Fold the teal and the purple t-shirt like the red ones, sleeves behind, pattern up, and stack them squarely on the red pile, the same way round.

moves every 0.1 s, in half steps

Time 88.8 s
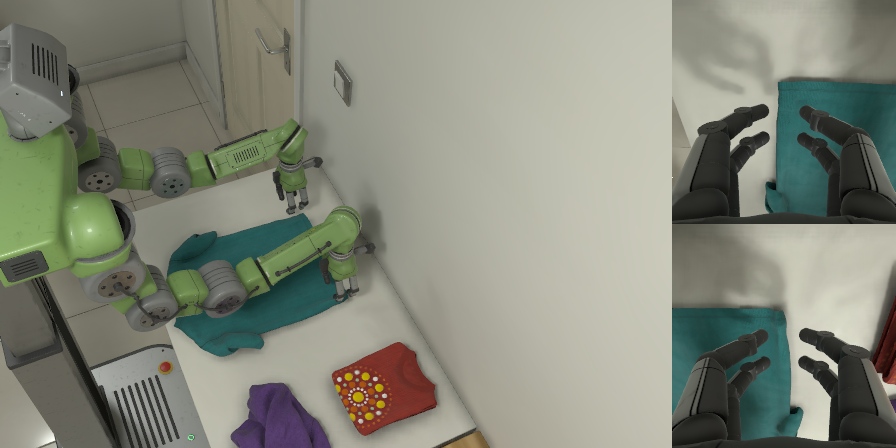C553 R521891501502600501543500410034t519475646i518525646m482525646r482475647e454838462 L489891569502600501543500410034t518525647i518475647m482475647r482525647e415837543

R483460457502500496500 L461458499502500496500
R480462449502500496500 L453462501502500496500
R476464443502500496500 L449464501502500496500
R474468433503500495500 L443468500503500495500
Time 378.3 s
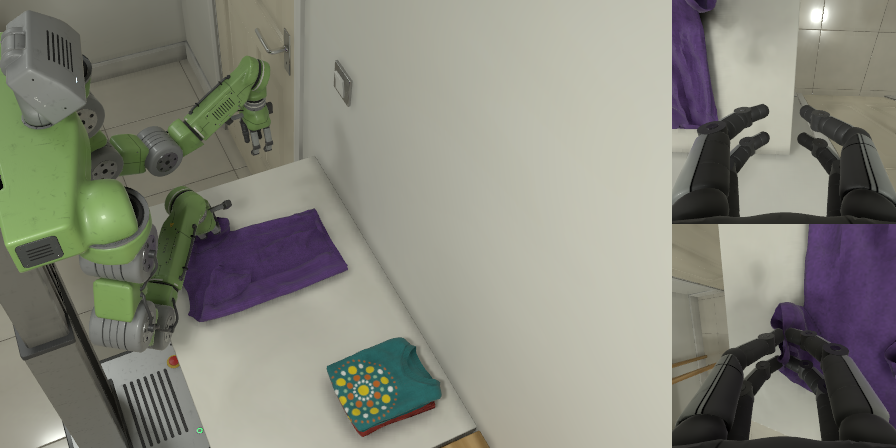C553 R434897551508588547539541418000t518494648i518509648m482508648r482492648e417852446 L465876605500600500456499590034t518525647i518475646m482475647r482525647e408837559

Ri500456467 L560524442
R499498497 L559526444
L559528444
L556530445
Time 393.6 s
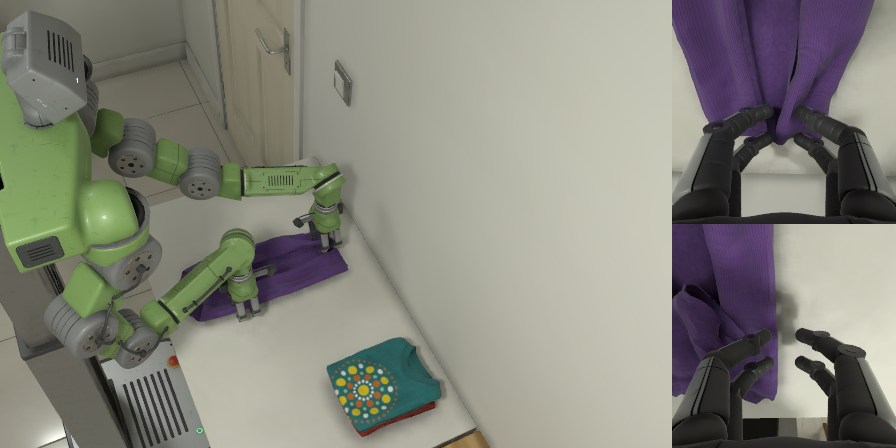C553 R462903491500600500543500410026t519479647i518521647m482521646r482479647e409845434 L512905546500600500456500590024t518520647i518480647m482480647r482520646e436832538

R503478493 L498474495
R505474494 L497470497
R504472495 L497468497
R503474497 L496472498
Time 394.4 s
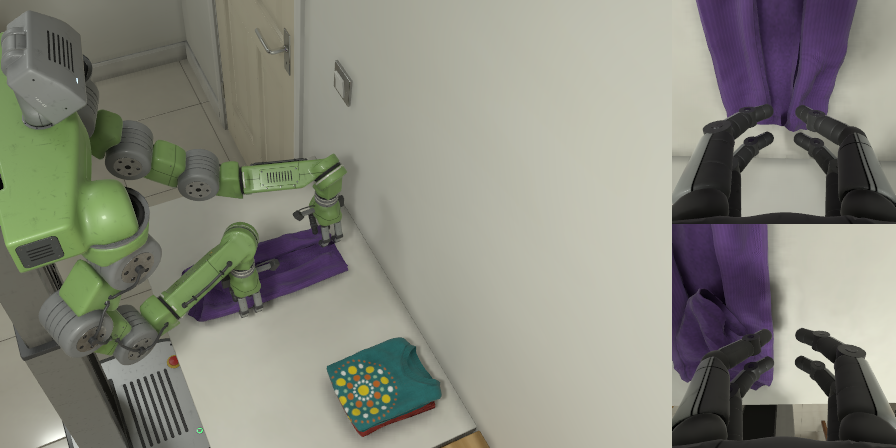C553 R464895489500600500543500410026t519479647i518521647m482521646r482479647e410842435 L512896545500600500456500590024t518520647i518480647m482480647r482520646e435832537

hold
hold
R500498500500502500500t500497500i500503500m500503500r500497500 L496498500500502500500t500503500i500497500m500497500r500503500
R502498501500504500500t500493500i500507500m500507500r500493500 L495496502500504500500t500508500i500492500m500492500r500508500
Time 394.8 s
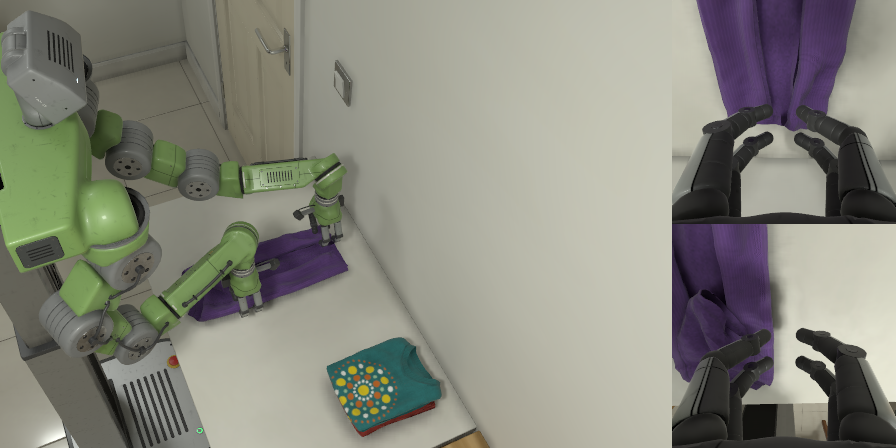C553 R464895489500600500542500409029t519477647i518522647m482522646r482478647e410842435 L512896545500600500457500590027t518522647i518479647m482479647r482522646e435832537

R505496503500506500500r500493500 L496496505500506500500
R508494506500510500500 L495496506500510500500r500505500
R514494509500514500500 L494496508500514500500
R517492510500518500500 L494496508500518500500
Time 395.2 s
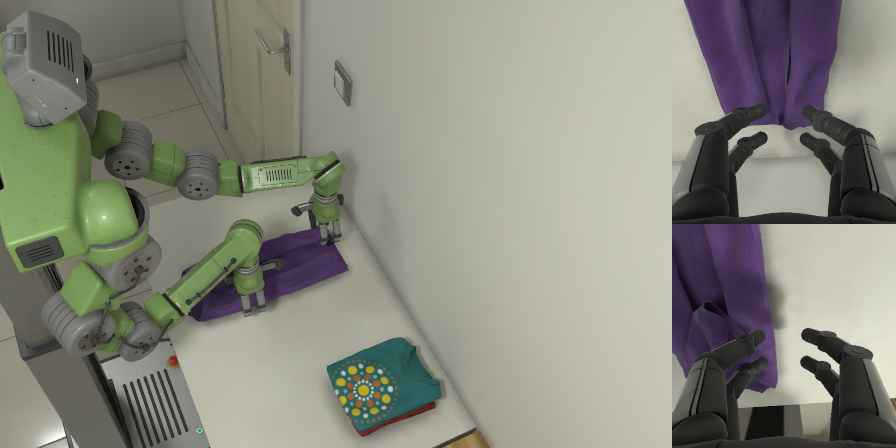C553 R467894491500600500535500406040t519472647i518528647m482528646r482472647e411842437 L512895547500600500465500594040t518528647i518472647m482472647r482528646e435832538

R521490512501522498500 L491494509500522500500
R525490514501524498500 L490494511500524500500
R527490517500528500500 L490494513500528500500
R531490519500530500500 L489494515500530500500
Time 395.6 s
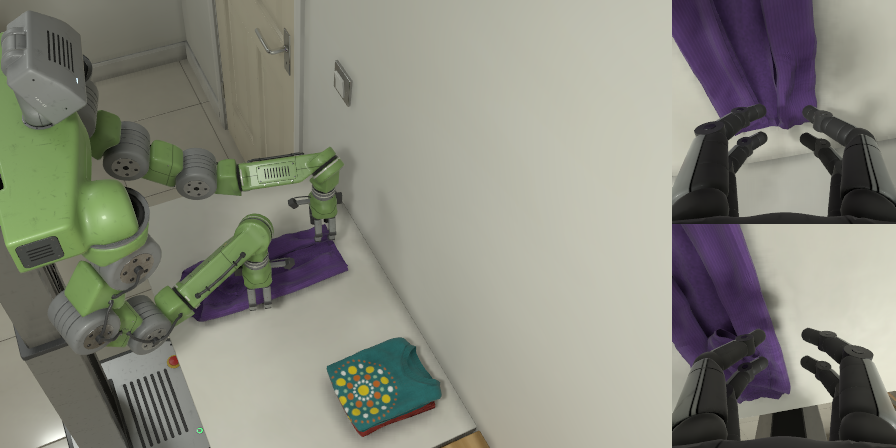C553 R473892494500600500516500401040t519472647i518528647m482528646r482472647e416843442 L510894549500600500483500599040t518528647i518472647m482472647r482528646e434833539

R535490520500532500500 L489494515500532500500
R535490520500534500500 L490494513500534500500
R536492523500534500500 L493496510500534500500
R536494523501532498500 L491496509500532500500
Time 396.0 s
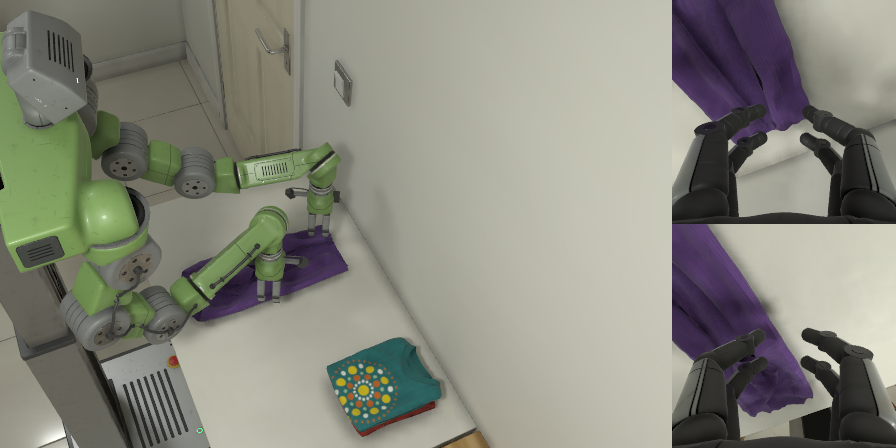C553 R481890499500600500492500400040t519472647i518528647m482528646r482472647e423843448 L509894552500600500508500600040t518528647i518472647m482472647r482528646e432833540

R536494523501532498500 L492496507500532500500
R536496523500532500500 L493498506500532500500
R539498525500532500500 L494500504500534500500
R540500527501534498500 L496500505500534500500
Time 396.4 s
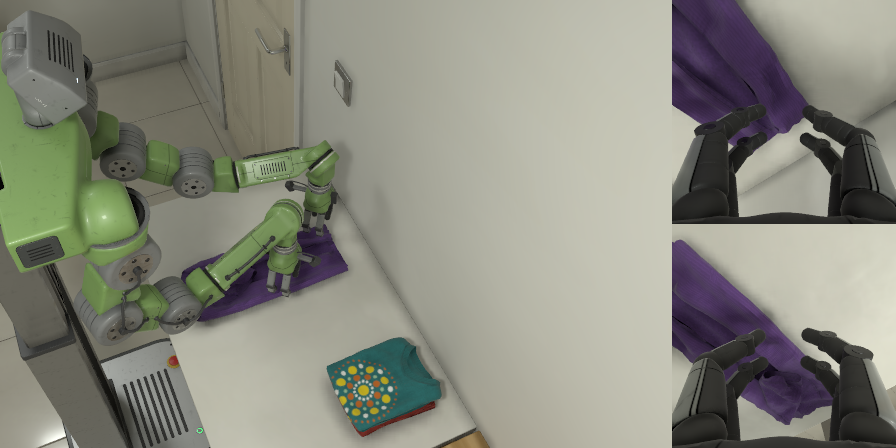C553 R489890504500600500469500405040t519472647i518528647m482528646r482472647e430843454 L508894553500600500532500595040t518528647i518472647m482472647r482528646e431834541

R539498529501534498500 L497498503500536500500
R539498531500534500500 L497498503500536500500
R540500534500534500500 L495500502502536501500
R539502535501534498500 L495502502502536501500
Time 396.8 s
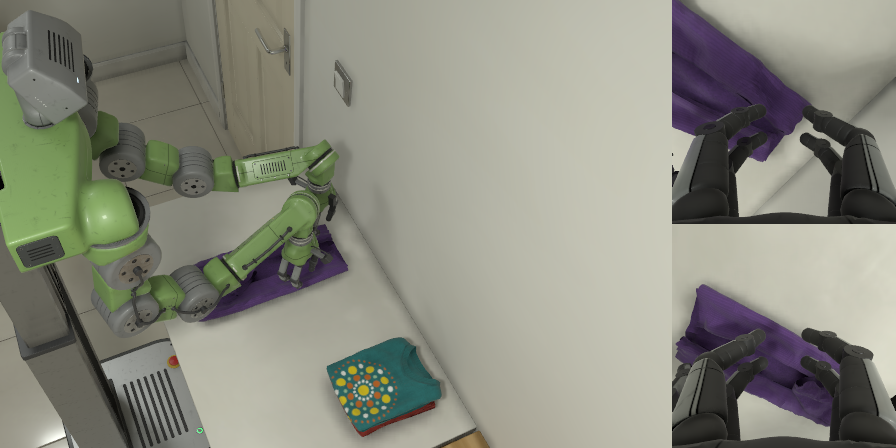C553 R498890511499600500446500416040t519472647i518528647m482528646r482472647e439842461 L507894554500600500556500583040t518528647i518472647m482472647r482528646e431833541

R541502536501534498500 L495502502500536500500
R541502536501534498500 L495502502498534499500
R539504535501534498500 L496502500500534500500
R536506536501532498500 L497502501500532500500
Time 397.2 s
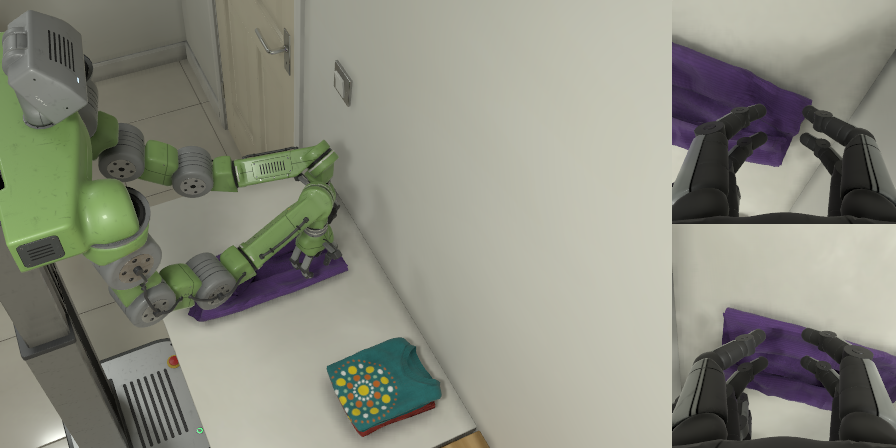C553 R507892519500600500427500432040t519472647i518528647m482528646r482472647e447840468 L507895554500600500575500566040t518528647i518472647m482472647r482528646e430834541

R537506535501530498500 L497504501501530498500
R536508532501526498500 L497506501501526498500
R531510528501524498500 L496508498500522500500
R525516522503520499500 L496510498500518500500
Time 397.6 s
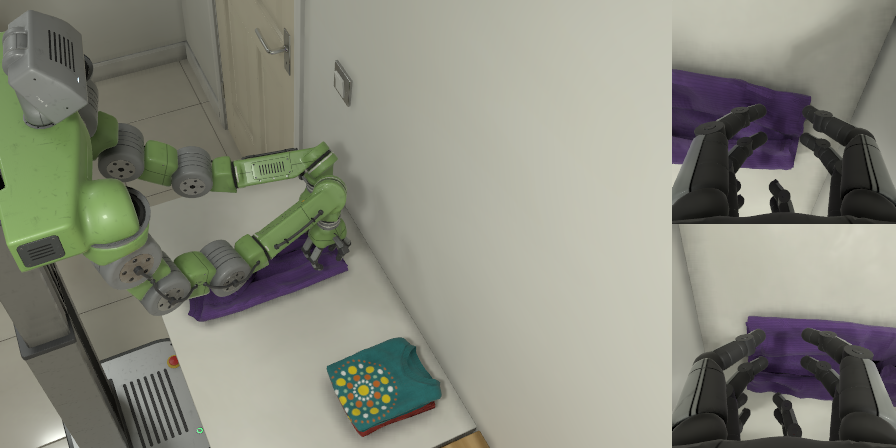C553 R514894525500600500415500447040t519472647i518528647m482528646r482472647e455837475 L507896554500600500586500552040t518528647i518472647m482472647r482528646e430834541

R521526516503516499500 L498518499500514500500
R518534513501512498500 L498526499500512500500
R513534510500510500500 L498526499500508500500
R509530509500508500500 L496522498500506500500
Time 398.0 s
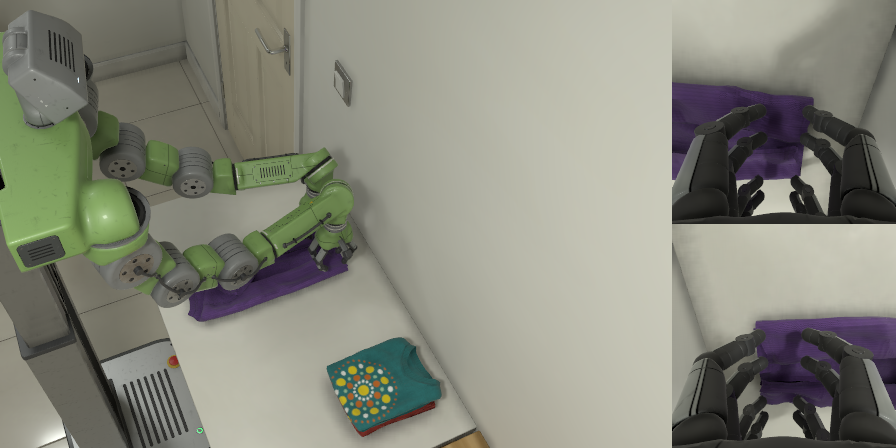C553 R518901528499600500411499455040t519472647i518528647m482528646r482472647e459835478 L507902554500600500589500545040t518528647i518472647m482472647r482528646e430834541

R506520505 L496514498
R504510502501502498500 L498506499
hold
R498498499
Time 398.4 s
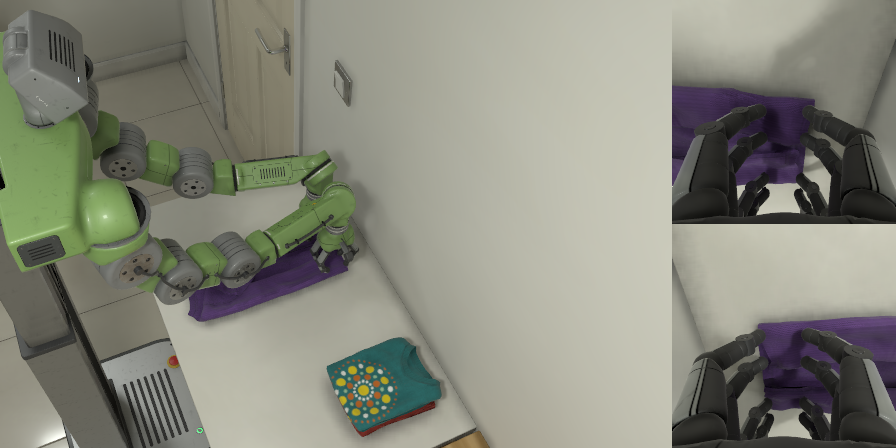C553 R519904529500600500410500457040t519472647i518528647m482528646r482472647e460834479 L507903554500600500590500544040t518528647i518472647m482472647r482528646e430835541

hold
L498498499500502500500
hold
hold
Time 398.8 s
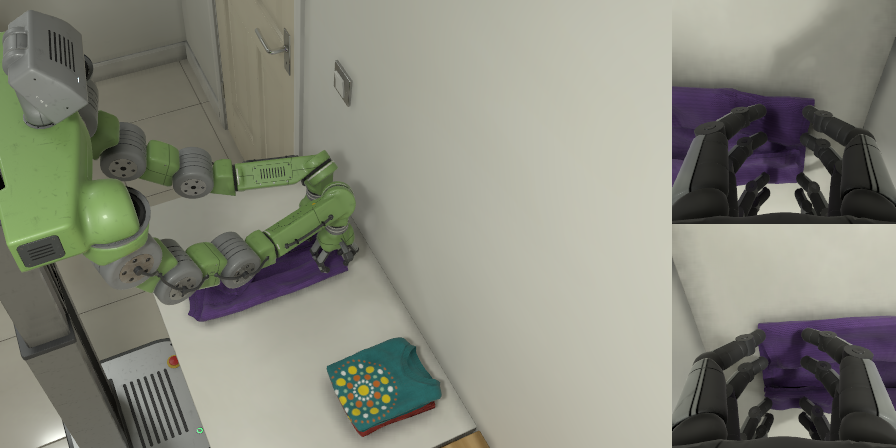C553 R519904529500600500410500457040t519472647i518528647m482528646r482472647e460834479 L507903554500600500590500543040t518528647i518472647m482472647r482528646e431834541

R498504499 L498506499
R498512499 L498514499
R498520499 L498520499
R498524499 L500522500
